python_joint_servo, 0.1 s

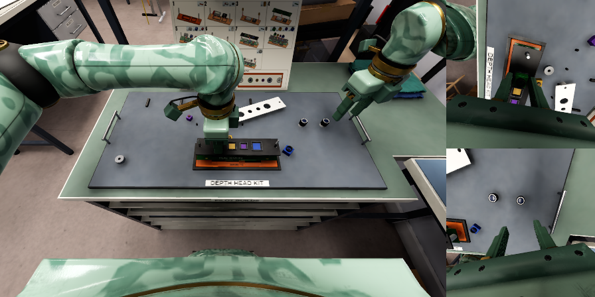R joints 109 63 -99 105 -120 105 -9, 495 -333 112, 1 1 -100, 31 -95 -1, 50. L joints 97 16 -89 108 122 -111 37, 418 12 87, 0 -1 -100, 100 -1 0, 33. Torso joints 254. Base. Head 0 58. Camera 171 0 453, 53 0 -85, 0 -100 0
right.servo_j([1.910, 1.093, -1.722, 1.824, -2.086, 1.832, -0.163])
right.gripper.move(0.050)
left.servo_j([1.698, 0.287, -1.550, 1.891, 2.134, -1.933, 0.650])
left.gripper.move(0.033)
torso.move(0.254)
base.move(0.000, 0.000, 0.000)
head.move(0.000, 1.013)

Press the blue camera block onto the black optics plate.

right.servo_j([1.902, 1.076, -1.721, 1.874, -2.091, 1.825, -0.158])
right.gripper.move(0.038)
left.servo_j([1.746, 0.298, -1.539, 1.898, 2.191, -1.944, 0.653])
head.move(-0.002, 1.010)
